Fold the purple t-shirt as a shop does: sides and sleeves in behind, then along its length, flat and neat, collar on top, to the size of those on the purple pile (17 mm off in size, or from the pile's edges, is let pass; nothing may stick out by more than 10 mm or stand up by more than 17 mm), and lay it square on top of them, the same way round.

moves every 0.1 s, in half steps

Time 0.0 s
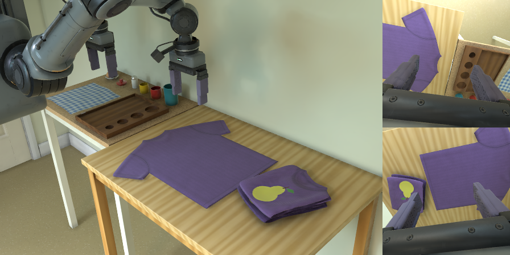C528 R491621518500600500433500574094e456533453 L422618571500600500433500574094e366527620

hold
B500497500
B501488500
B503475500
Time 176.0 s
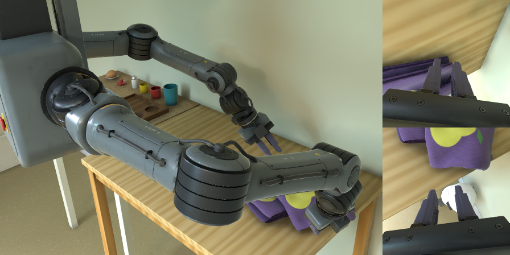C528 R565673443510586550587468537032e499587369 L554678530557581487579450536022e454596574

R462496504486506480500
R465496506489508484500
R466496506489508486500
R469496507489506486500
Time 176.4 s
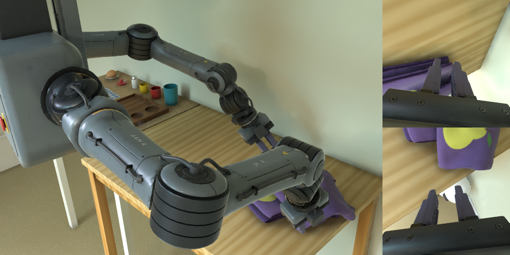C528 R557672444525588541584460536032e492590363 L554678530557581487579450536022e454596574

R471496511491506485500
R474498513492506487500
R478500512492506487500
R480500514492506489500
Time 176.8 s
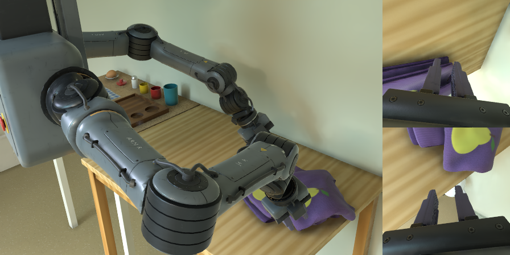C528 R551672447536587533581453535032e489591362 L554678530557581488579450536022e454596574

R482500513494506491500
R484498511494504491500
R491498506
R496500503
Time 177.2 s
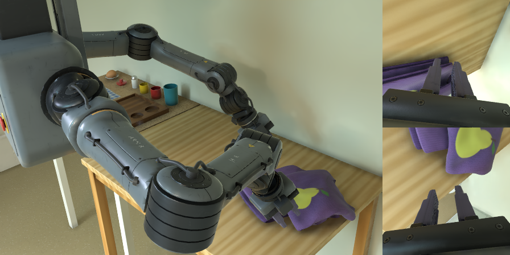C528 R548671449542586529579450535032e490590363 L554678530557581488579450536022e454596574

hold
hold
R497498509498500500500
R497496519496502503500
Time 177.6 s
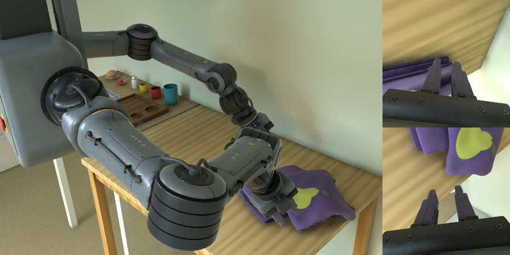C528 R547671450541587528580451535032e491590363 L554678530557581487579450536022e454596574

R495494527497502505500
R493494532497502507500
R492496536495502507500
R493496540493504507500
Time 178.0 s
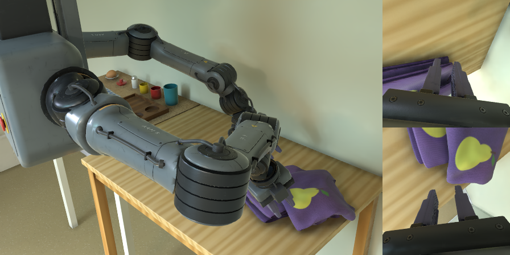C528 R546670457538589524582456535032e500586370 L554678530557581488579450536022e454596574

R492496546493504507500
R492498550493504507500
R493502552493504509500
R493504552491504510500e552470580
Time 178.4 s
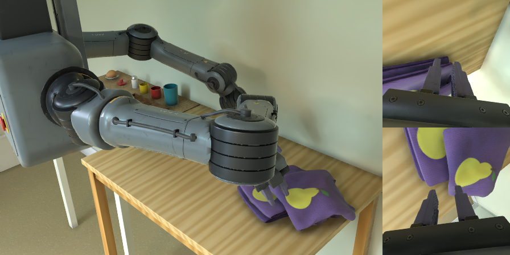C528 R544670468533593519586463534032e513581384 L554678530557581488579450536022e454596574

R497504551491504510500
R499506553493504509500
R497510551493502507500
R498510549493502507500
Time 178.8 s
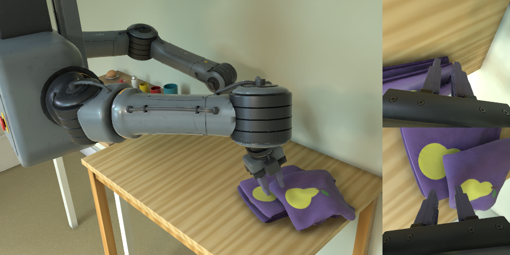C528 R544672480527595512589470534032e522577402 L554678530557581488579450536022e454596574

R502510544495504507500
R501512538495502505500
R501510532497502505500
R500508526497502505500
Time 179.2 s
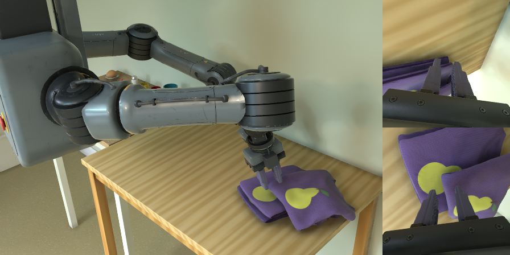C528 R544674488523597509591475533032e525577414 L554678530557581488579450536022e454596574

R500504514
R501500506
hold
hold
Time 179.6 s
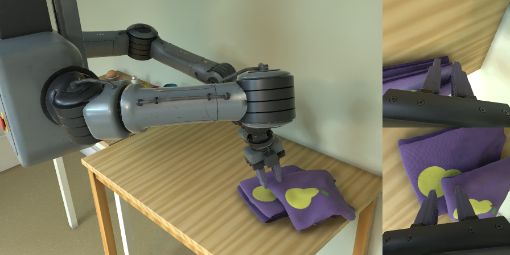C528 R544674489523597508591476533032e526577417 L554678530557581487579450536022e454596574

R500506500
R500512502
R500516502
R501520504500500502500
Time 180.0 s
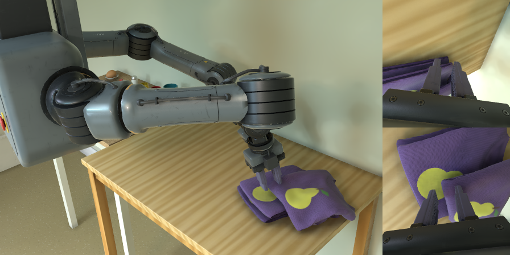C528 R544677490523597508591476533032e526578418 L554678530557581488579450536022e454596574

R501522504
R501520504e502504510
R502516502500500502500
R502512502
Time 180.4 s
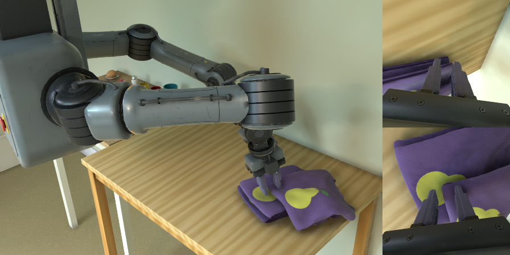C528 R545681490521597508592478533032e527579419 L554678530557581488579450536022e454596574

hold
R500504500
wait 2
R500500500500500500496
R500502500
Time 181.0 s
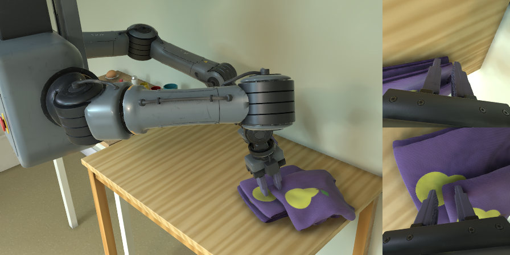C528 R545682490521597508592477533032e527580420 L554678530557581488579450536022e454596574

R500504502
R500506502
hold
hold
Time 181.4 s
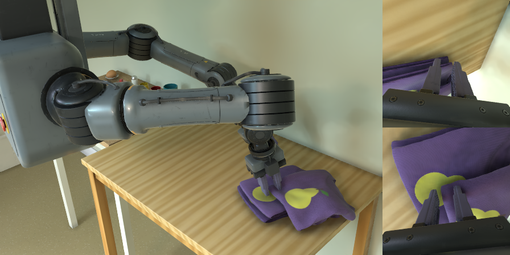C528 R545682490521597508592477533028e527580420 L555677530557581488579450536022e454596574

R498504500500500500496
R500504500500500498500
R500506500502498498495
R500506502503498495500
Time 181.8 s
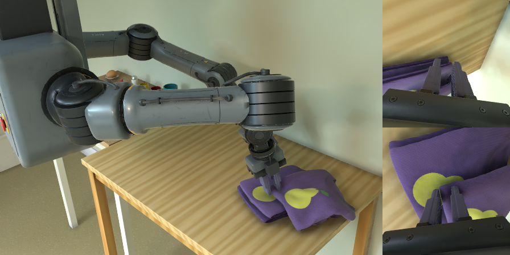C528 R546682491524597509591475533021e527580420 L555677530557581488579450536022e454596574

R500506500503500493494
R500504500503500493500
R502506500503500493492
R504506499503500491492
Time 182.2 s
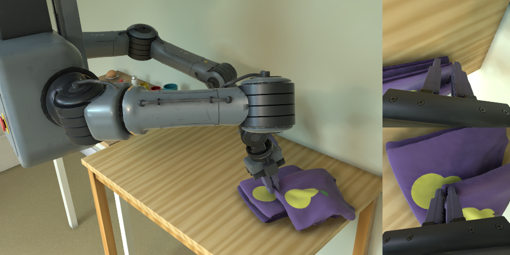C528 R546682491530595511589468533009e527580418 L554678530557581487579450536022e454596574

R504506501504500489495
R504504501506500487495
R502504500504500485500
R502506500504500487500
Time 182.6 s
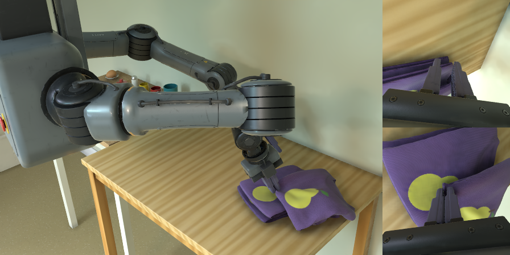C528 R547681491539591514585458532005e526581417 L554678530557581487579450536022e454596574

R502504502504500489500
hold
hold
hold
R500502500
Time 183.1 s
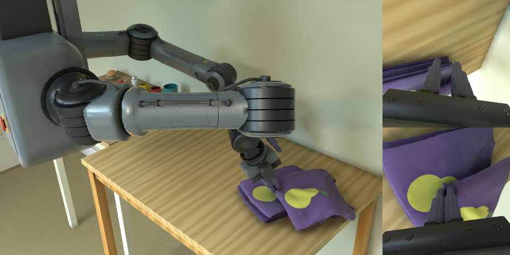C528 R547681491543589516584455531005e526582416 L554678530557581488579450536022e454596574

R496498501
R494496503
R494494503
R490494504
